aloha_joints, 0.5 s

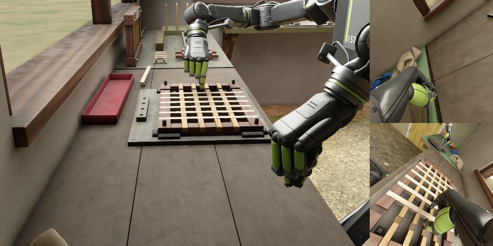R joints 41 71 -39 101 108 -75 -58, 415 -314 55, 1 1 -100, 21 98 1, 19, tips 15 23 124, 15 70 125, 7 43 71, -10 41 63, -22 39 57. L joints 98 84 -102 121 64 -58 45, 444 357 85, -1 -1 -100, -100 -1 1, 0, tips 14 -38 123, 19 -49 125, 6 -44 68, -10 -41 60, -21 -40 55. Torso joints 371. Base. Camera 706 836 378, -19 -91 -36, -98 20 -1
[1.719, 1.459, -1.784, 2.105, 1.122, -1.015, 0.791, 0.00, 0.014, -0.038, 0.123, 0.019, -0.049, 0.125, 0.006, -0.044, 0.068, -0.010, -0.041, 0.060, -0.021, -0.040, 0.055, 0.714, 1.239, -0.672, 1.767, 1.877, -1.304, -1.011, 0.20, 0.015, 0.023, 0.124, 0.015, 0.070, 0.125, 0.007, 0.043, 0.071, -0.010, 0.041, 0.063, -0.022, 0.039, 0.057, 0.371, 0.000, 0.000, 0.000]

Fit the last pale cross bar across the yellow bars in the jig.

[1.719, 1.460, -1.784, 2.105, 1.122, -1.015, 0.790, 0.00, 0.015, -0.041, 0.122, 0.019, -0.051, 0.125, 0.006, -0.044, 0.068, -0.010, -0.041, 0.060, -0.021, -0.040, 0.055, 0.737, 1.330, -0.648, 1.650, 1.882, -1.241, -0.877, 0.20, 0.015, 0.023, 0.124, 0.015, 0.070, 0.125, 0.006, 0.044, 0.073, -0.010, 0.041, 0.065, -0.022, 0.039, 0.059, 0.371, 0.000, 0.000, 0.000]
